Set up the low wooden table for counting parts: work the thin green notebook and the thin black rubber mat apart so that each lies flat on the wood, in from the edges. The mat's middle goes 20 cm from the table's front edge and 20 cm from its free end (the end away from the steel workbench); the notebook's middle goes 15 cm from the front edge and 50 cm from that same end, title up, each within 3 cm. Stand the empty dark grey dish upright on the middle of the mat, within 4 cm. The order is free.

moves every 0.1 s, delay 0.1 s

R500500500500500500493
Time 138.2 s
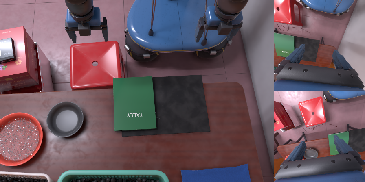C570 R459689367500600500600500506094e492653437 L559685365500600500600500506094e594650434

R508503489496499498500 L491504489496501501500
R521507471489498496486 L476511471489503503500
R528509460485498495500 L468516461484504504500
R530510458484498495480 L466517458483504504500
R530510458483498494500 L465516458483504505500
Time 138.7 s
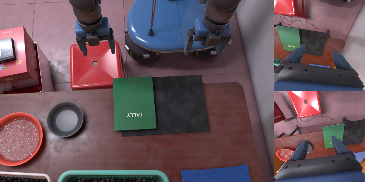C570 R468693354506598484599495509074e493653436 L549690353496598483600505501094e591648431

R531509458483498494493 L465515458482504505500
R531509458483498494500 L465515459482504505500
R530508458483497494493 L465515459483504505500
R530508459483497494500 L465514458483504505500
R530508459483498494500 L466514458482504505500
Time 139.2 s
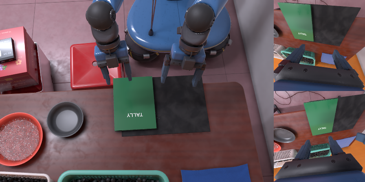C570 R487698329519586453598488517060e496653434 L528700327484586452599512490094e581641421

R522505470487499496500 L475510471486503504500
R510501487 L488503489
L497499498
R500499501
hold
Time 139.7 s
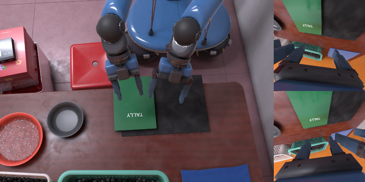C570 R493700321522579444597486519060e496652432 L521703319480579442598514486094e577636417

hold
R500501500 L501501500
R500504500e500504500 L501504500e500505500
R500510500e500511500 L500511500e500511500
R500517500e500518500 L500518500e500517500
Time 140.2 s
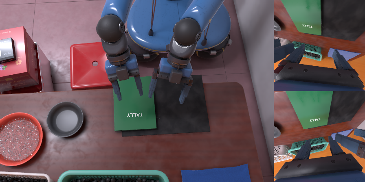C570 R493702321522579444597486519060e496653432 L521704319480579442598514486094e577637417

R500523500e500520500 L500523500e499519499
R500525500e500520500 L500524500e499519499
R500523500e500520500 L500522500e499519499
R500520500e500520500 L500519500e500520500
R500518500e500520500 L500518500e500520500
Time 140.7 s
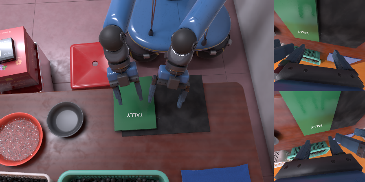C570 R493715321522579443597486519060e496666432 L521718319480579442598514486094e577649416

R500518500e500520500 L500518500e500520500
R500519500e500520500 L500519500e500520500
R500520500e500520500 L500520500e500520500
R500520500e500520501 L500520500e500520500
R500518500e500520501 L500518500e500520500
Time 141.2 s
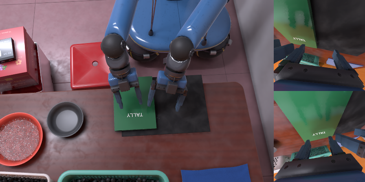C570 R493726321522579443597486519060e496677432 L521729319480579442598514486094e577660416

R500513501e500520501 L500513500e501522502
Re500513501 Le501514502
R500500500 L500501501
hold
hold
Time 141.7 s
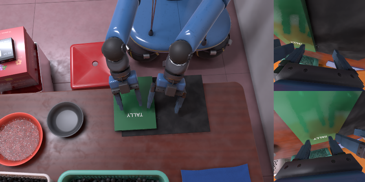C570 R493730321522579443597486519060e496682432 L521733319480579442598514486094e577666417

hold
R500501500
R500502500 L501501499
R501504499 L501501498
R501505498 L501501497
R501505498 L501501498
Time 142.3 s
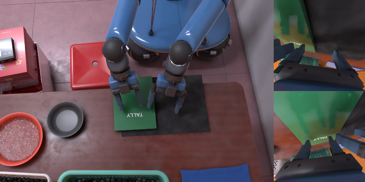C570 R493731320522579444597486519060e496682432 L521733319480579442598514486094e577666416

R501505499
R500505499
R500505500
R500505500
R500500500
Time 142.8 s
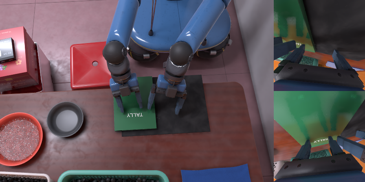C570 R493733320522579443597487519060e496682431 L522733318480579442598514486094e577666416

hold
R500500500
hold
hold
hold
R500501500
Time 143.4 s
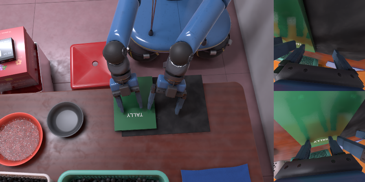C570 R493733320522579443597486519060e496682431 L522733318480579442598514486094e577666416

R498503498
R496506495
R495512494
R491509489501500499500
R489507487
R488507485
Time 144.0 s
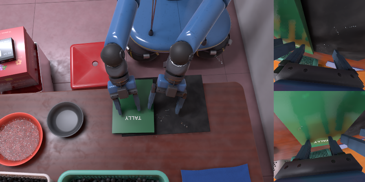C570 R490734316522579443597487519059e494680426 L522733319480579442598514486094e577666416

R487507484
R487507484
R487507484
R487507484
R487508484
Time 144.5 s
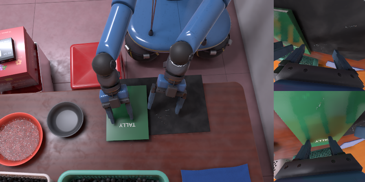C570 R483734307522579443597487520059e490675416 L522733319480579442598514486094e577666416

R487508485
R487508486
R489509488
R494508494
hold
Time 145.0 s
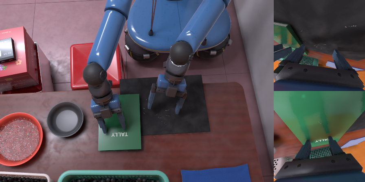C570 R477734299522579442597487520059e486670407 L522733319480579442598514486094e577666416

hold
hold
hold
hold
hold
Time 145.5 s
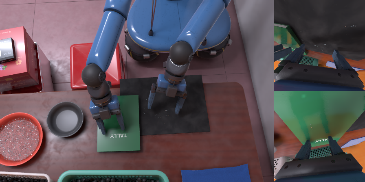C570 R477734299522579442597487520059e486670407 L522733319480579442598514486094e577666416

hold
hold
hold
hold
hold
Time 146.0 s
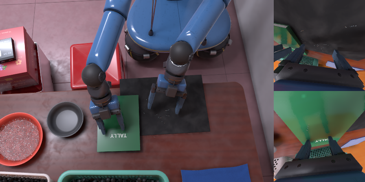C570 R477734299522579442597487520059e486670407 L522733319480579442598514486094e577666416

hold
hold
hold
hold
hold
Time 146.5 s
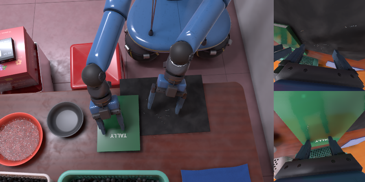C570 R477734299522579442597487520059e486670407 L522733319480579442598514486094e577666416

hold
hold
hold
R500507501 L511504507500494496500
R500506501 L523507515500488492500
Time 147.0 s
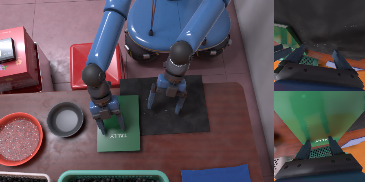C570 R477734299522579442597487520059e486670407 L522733319481579442598513487094e577667418

R500505501 L525508518500487491500
R500504501 L521507515499488491500
L513507509499492494500
L506507504500497498500
L502508502
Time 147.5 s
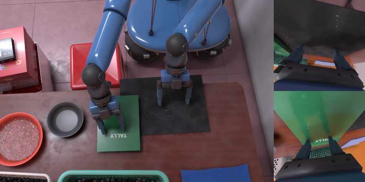C570 R477734299522579443597487520059e486670407 L533737326504580439600500506094e578671423

L501508501
L500506500
hold
hold
hold
